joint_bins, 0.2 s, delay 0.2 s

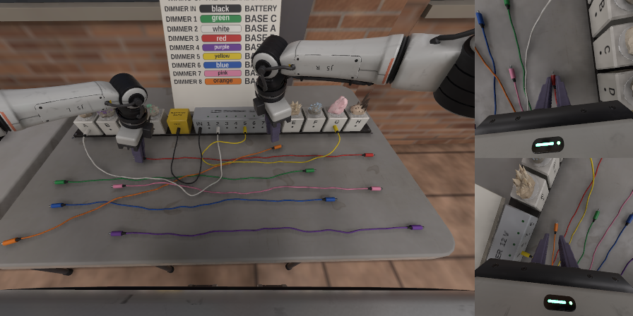R joints 96 15 -106 74 -93 82 133, 565 -112 81, 14 -18 -97, -95 -30 -8, 26. L joints 85 41 -102 83 -105 86 135, 523 327 15, 0 30 -95, 100 1 0, 11. Torso joints 284. Base. Head 0 53. Camera 144 0 506, 61 0 -79, 0 -100 0

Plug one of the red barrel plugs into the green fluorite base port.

128 128 128 128 128 128 128 51 133 131 129 135 128 131 118 0 128 128 128 128 128 128
